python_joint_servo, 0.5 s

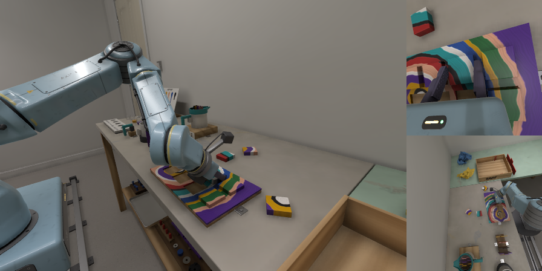R joints -21 66 -64 130 103 92 35, 545 -157 32, 72 6 -70, -1 -99 -10, 49. Torso joints 484. Camera 252 -495 302, 56 77 -32, 79 -60 -6
arm.servo_j([-0.364, 1.147, -1.122, 2.262, 1.799, 1.605, 0.605])
arm.gripper.move(0.049)
torso.move(0.484)

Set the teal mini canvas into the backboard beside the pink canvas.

arm.servo_j([-0.391, 1.190, -1.110, 2.306, 1.938, 1.646, 0.485])
arm.gripper.move(0.043)
